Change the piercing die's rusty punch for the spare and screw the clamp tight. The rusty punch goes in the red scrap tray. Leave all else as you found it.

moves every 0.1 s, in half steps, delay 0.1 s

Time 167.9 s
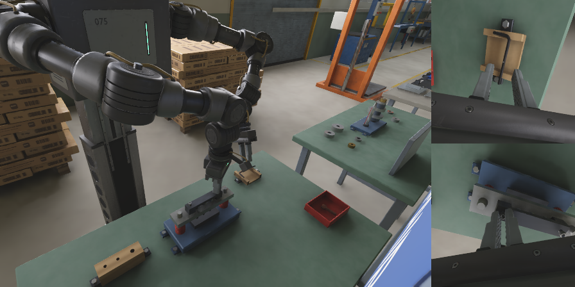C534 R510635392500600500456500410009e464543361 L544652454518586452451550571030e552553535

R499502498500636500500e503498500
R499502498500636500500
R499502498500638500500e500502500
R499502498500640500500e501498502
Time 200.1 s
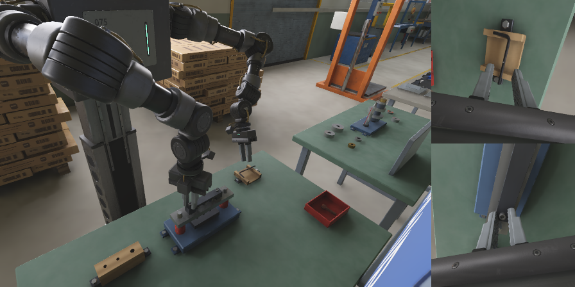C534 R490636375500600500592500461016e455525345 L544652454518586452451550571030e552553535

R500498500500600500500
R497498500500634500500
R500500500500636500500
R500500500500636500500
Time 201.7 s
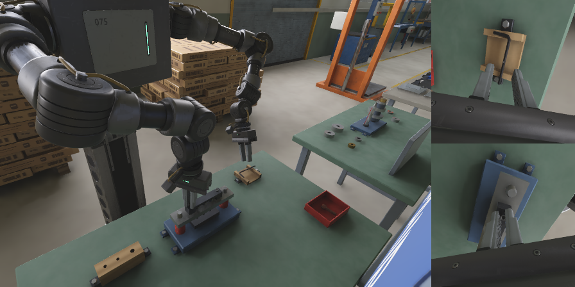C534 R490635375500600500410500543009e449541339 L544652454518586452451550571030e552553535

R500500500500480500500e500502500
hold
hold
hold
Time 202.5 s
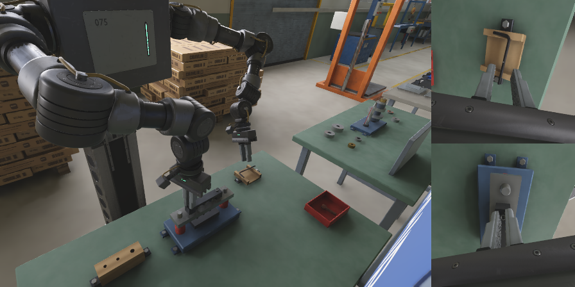C534 R490635375500600500417500555010e449542339 L544652454518586452451550571019e552553535

hold
R500498500
R500490500
R499482498502498499500
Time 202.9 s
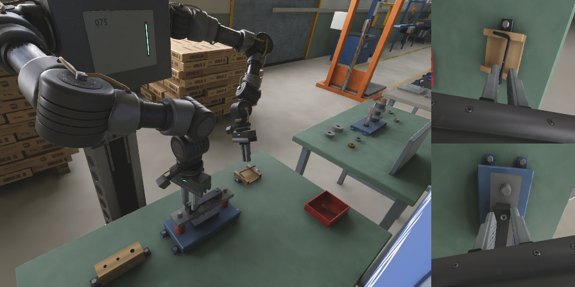C534 R490635375500600500417500555024e449542339 L544652454518586452451550571014e552553535

R495472497506484495500
R488466492511466488500
R480466486517438474500
R472470480523416462500
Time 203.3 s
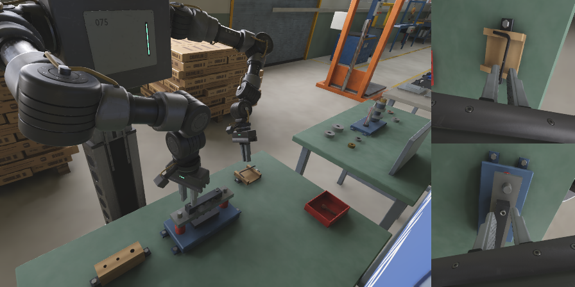C534 R489630375505600505410502543024e445539336 L544652454518586452451550571014e552553535

R466474473519404449500
R464474470511402440500e342510415
R463474469496404432500e339512430
R464472468483410425500e338516447
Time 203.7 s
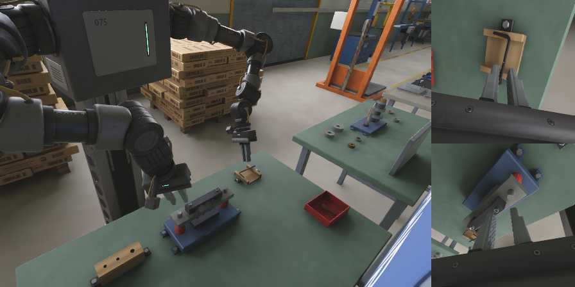C534 R483625370528593525406532486024e421539319 L544652454518586452451550571014e552553535

R463472463467416423500
R463470461452424423500
R461470457437432427500
R459470456425440432500
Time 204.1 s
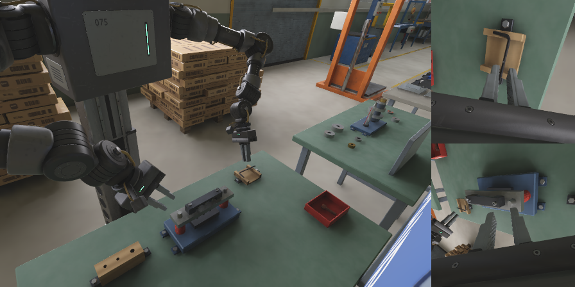C534 R476620363556578527452558434024e391542311 L544652454518586452451550571014e552553535

R459472456416448443500
R461474457411456453500e394522515
R469478464420466466500e420516514
R476486473439476479500e445514513
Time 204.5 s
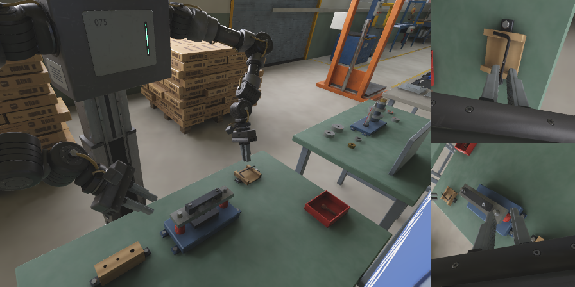C534 R469614355576565511495521402024e368547312 L544652454518586452451550571014e552553535

R490492485464486489500e472510508
R498498494e490506504
R500500500e498502501
Re500500500
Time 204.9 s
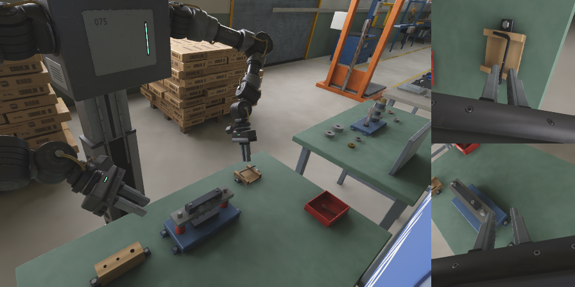C534 R466613352579561503505500400024e361549314 L544652454518586452451550571014e552553535

hold
hold
L500506497
L505514493
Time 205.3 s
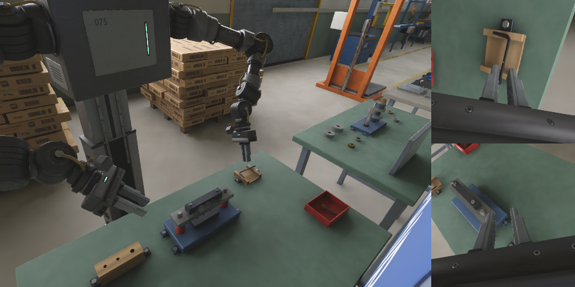C534 R466613352579561504504500400024e361549314 L544652454518586452451550571014e552553535

L506526489
L508530485
L505532485500498500500
L505528485
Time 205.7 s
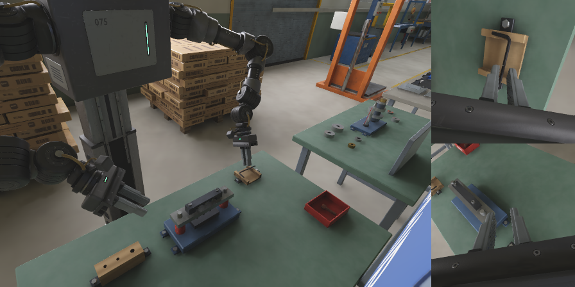C534 R466613352579561504504500400024e361549314 L545657452518586452451550571014e552555532

L504520489
L505514493
hold
hold
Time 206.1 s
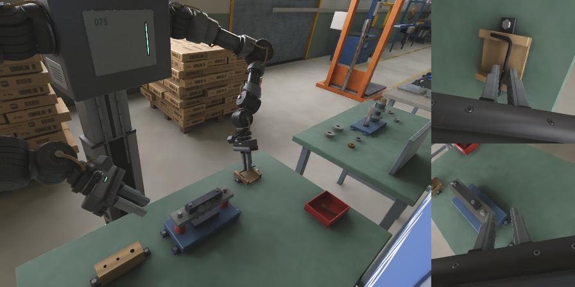C534 R466613352579561504505500400024e361549314 L546661450518586452450550571014e552559529

L500500500
hold
hold
hold
L500500500500500500486
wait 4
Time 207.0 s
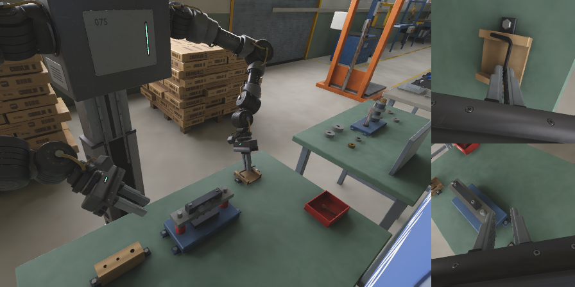C534 R466613352579561504505500400024e361549314 L546661450518586452450550571005e552559528

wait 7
L500488500
L499474498498500501500
L490456485492490507500
L477446467482478516500
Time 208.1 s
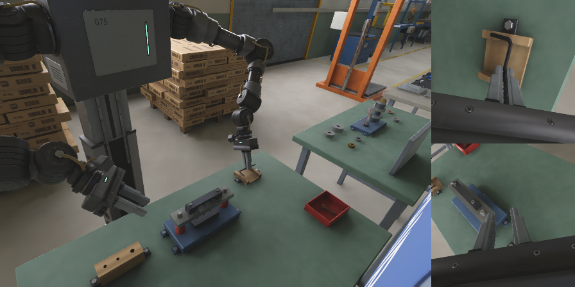C534 R466613352579561504505500400024e361549314 L546658450518586452450550571004e553558529

L457444442468460530500e498502501
L442446424457446542500
L434450412452436555500
L434454412452434560500
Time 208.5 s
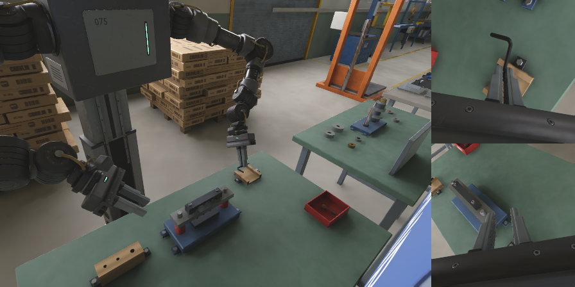C534 R466613352579561504504500400024e361548314 L537648438516578439423549542004e552558530

L437456415454436563500
L439458420457438566500
L440458422461438571500e481560463
L443460425462438572500e479562457
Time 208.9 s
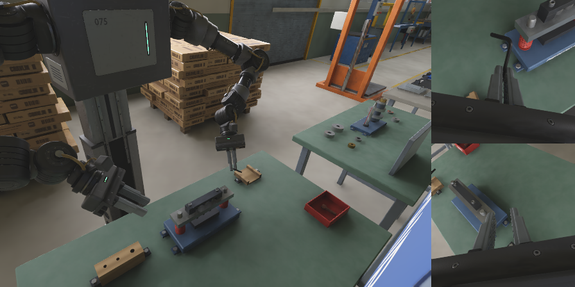C534 R466613352579561504505500400024e361548314 L525640422515564425401515493004e549568526

L443460425466440574500
L444462429468440576500
L445464431469442577500
L448466434472442577500
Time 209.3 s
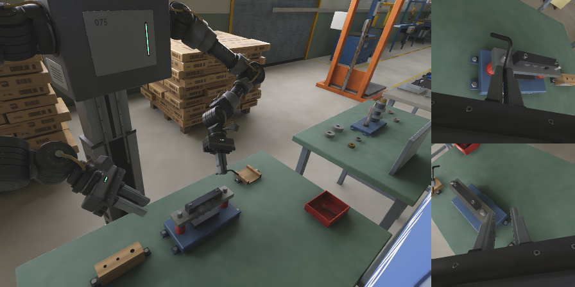C534 R466613352579561504505500400024e361549314 L515632408517554418417463458004e545580517

L448466434472442580500
L451468437475442578500e441570435
L452470438476444576500
L456474443479448571500
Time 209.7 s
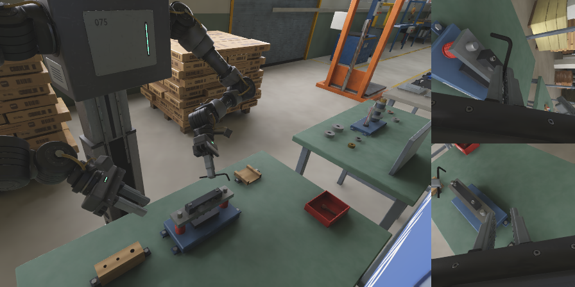C534 R466613352579561504504500400024e361549314 L505626396522550416468423446004e535594506

R500500500 L467488459485462556500
L481500475490476535500
L494508490495490515500
L497510497498496504500
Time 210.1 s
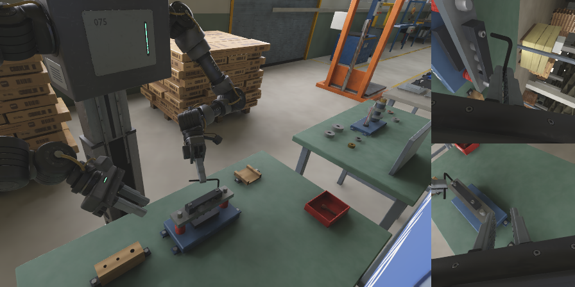C534 R466613352579561504504500400024e361549314 L499624388525550417507414450004e525603497

L501508502
hold
L500500500
hold
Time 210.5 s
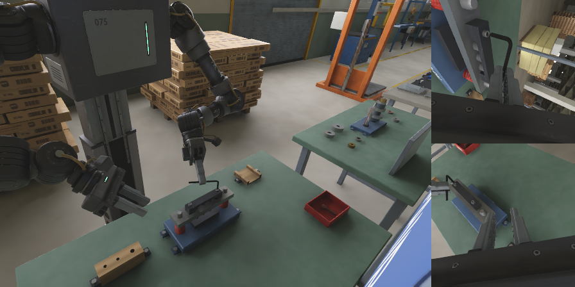C534 R466613352579561504505500400024e361549314 L499625388526550417508413451004e523604497

hold
L501502502
L500506503
L498508501
L498506501
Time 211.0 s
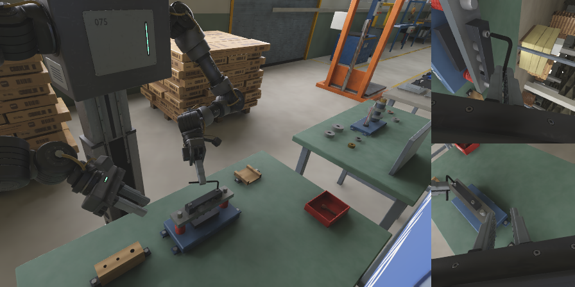C534 R466613352579561504505500400024e361549314 L499626388526550417508413451004e523604497

L500506500
L500506500
hold
hold
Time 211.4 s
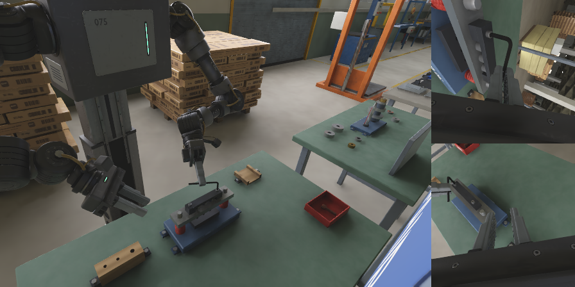C534 R466613352579561504505500400024e361549314 L499627388526549417508413451004e523604497

hold
L500502506500514500500
L496504511500528500500
L499506517500536500500
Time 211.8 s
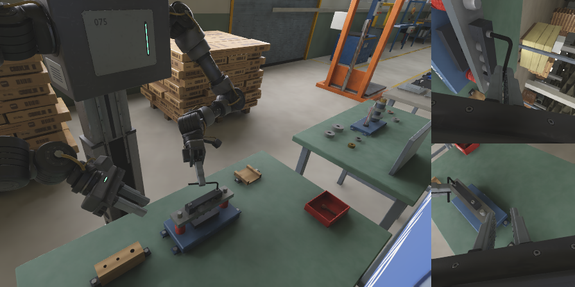C534 R466613352579561504505500400024e361549314 L499627389522549416505413451004e524603498

L499506520501538502500
L501506520501540502500
L503504519503538500500e561430516
L503504519503536500500e550436512
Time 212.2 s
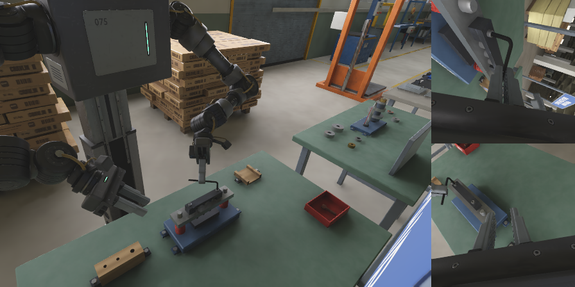C534 R466613352579561504504500400024e361549314 L498628392499549413493413452004e538591504

L504504517503536500500
L506504519503538500500
L507502518502536499500
L506500513502524499500
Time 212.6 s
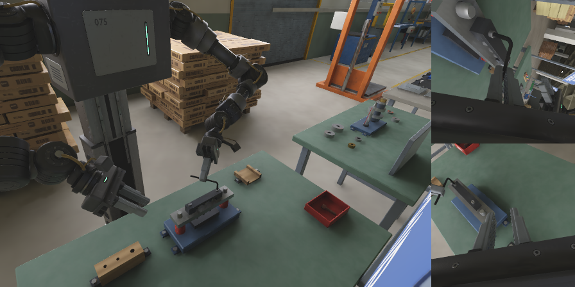C534 R466613352579561504504500400024e361549314 L499628395478549416482413454004e546580506

hold
hold
L503500503500500500500
hold
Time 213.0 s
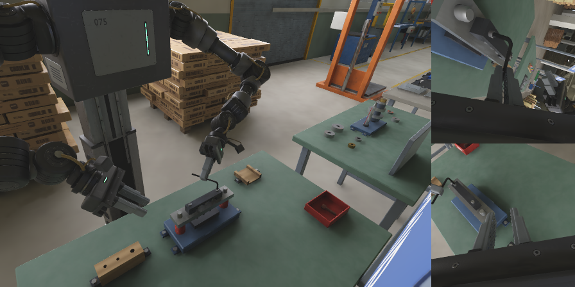C534 R466613352579561504504500400024e361549314 L499628396472550418478413455004e548576507

hold
hold
L505502509500514497500
L512504516500530497500
L516504521500542500500
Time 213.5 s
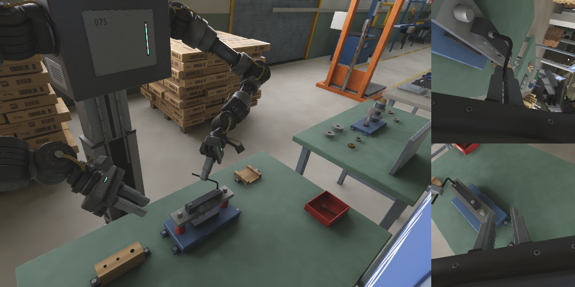C534 R466613352579561504505500400024e361549314 L499628396470550418477413456004e548575507

L517504522502542499500
L520506520502540499500
L521506519502540499500
L523506517502540499500
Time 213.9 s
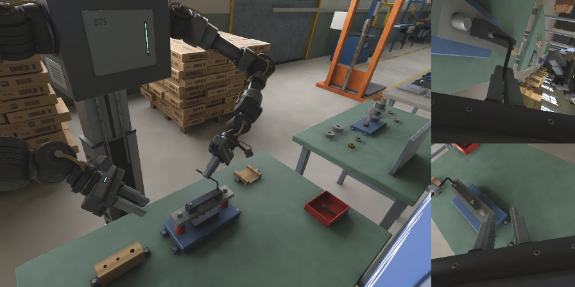C534 R466613352579561504504500400024e361549314 L501628400448549430466413465004e552568504

L524506516502540496500
L526506515502540496500
L529506515502542496500
L530506511502540496500
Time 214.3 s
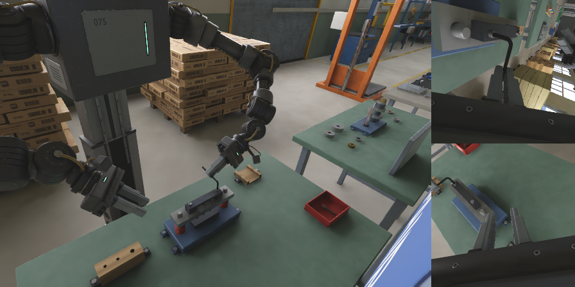C534 R466613352580561504504500400024e361549314 L503628402431549446458413476004e554563496

L532506509502540496500
L533508508500540497500
L535508507500540497500
L537508503502540496500
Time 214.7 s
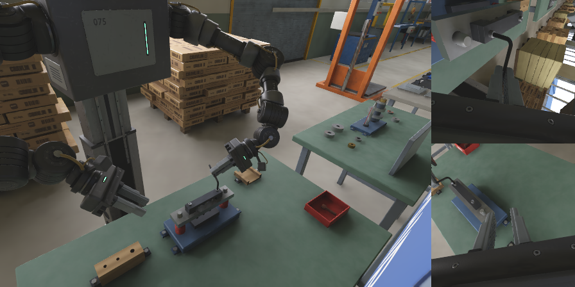C534 R466613352580560504504500400024e361549314 L506628404419548467453413488004e554557482

L537508500502538496500
L533508498500524494500
R504502499500500500500 L524508497500510494500
L521508497
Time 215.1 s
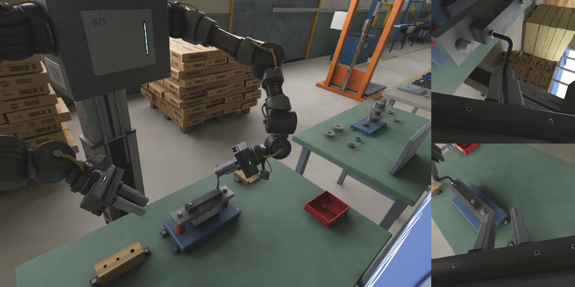C534 R466613352580560504504500400024e361549314 L509628404413548489452412500004e550551464

hold
hold
L516506497500496497500
L513504497502492496500
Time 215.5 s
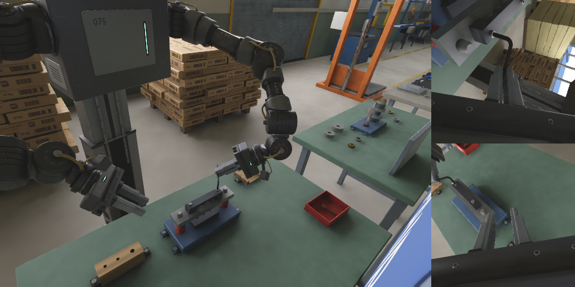C534 R466613352580560503504500400024e361549314 L510628404413548490451413500004e549550463

L506502498502490496500
L499500498503488497500
R504500499 L496498498503490497500
L493498498503492500500
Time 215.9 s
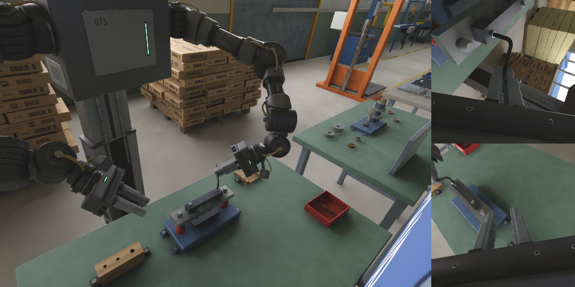C534 R466613352580560504505500400024e361549314 L509628404414549486451413496004e551551466

hold
L497498500500498500500
hold
hold
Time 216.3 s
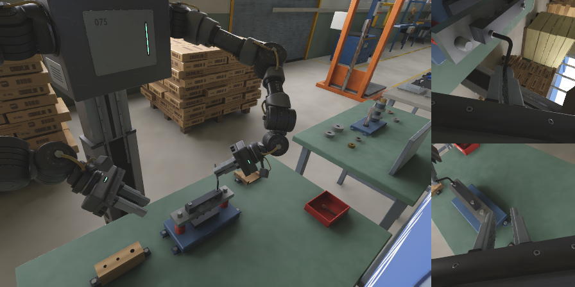C534 R466613352580560504504500400024e361549314 L508628404415550484450413494004e552551469

hold
L499500498500500500510
L499500498500500500508
hold
hold
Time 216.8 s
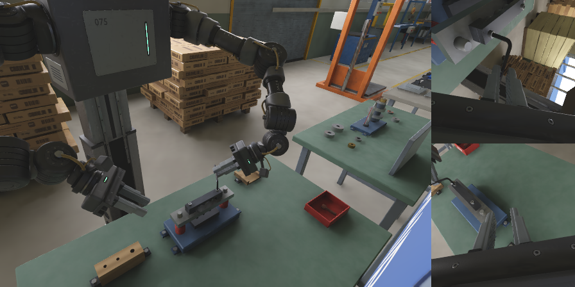C534 R466613352580560504504500400024e361549314 L508628404415550484450413494014e552551469

L498500501498498501500
L497502503497496500500
L494504502492492499500
L492506499487486498500
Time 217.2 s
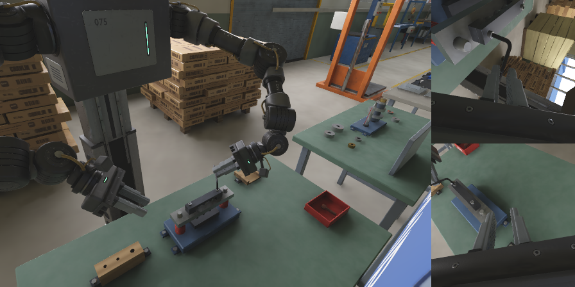C534 R466613352580560504504500400024e361549314 L508628404415550483451413494012e552552470

L492508499486484499500
L492506499489486499500
hold
L499500498497496500500
